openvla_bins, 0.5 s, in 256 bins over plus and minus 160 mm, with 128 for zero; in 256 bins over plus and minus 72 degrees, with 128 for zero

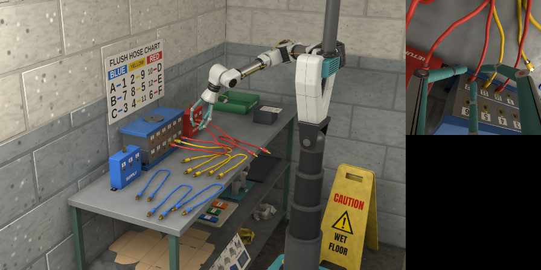R -22 -45 2504, -35 85 39, -46 21 -87, 29, tips 0 -21 200, 18 10 199, -18 11 200. Base. Camera 1027, 1 -93 -38

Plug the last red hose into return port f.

233 122 156 125 138 129 42 128 128 128 128 128 128 128 128 128 128 128 128
